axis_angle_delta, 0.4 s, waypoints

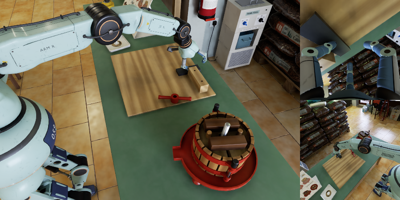R 757 262 799, 44 15 -89, 78 43 46, 78, tips 0 -47 146, 41 23 147, -41 23 147. Base. Camera 319 -538 1491, 16 65 -74, 96 -28 -3

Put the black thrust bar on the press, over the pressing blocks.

position: -1.9 0.2 -0.1; rotation: -0.17 0.98 0.00 1.8; gripper: 7.8; thumb: 0.0 0.0 0.0; index: 0.1 0.0 0.0; middle: 0.0 0.0 0.0
base: 0.0 0.0 0.0
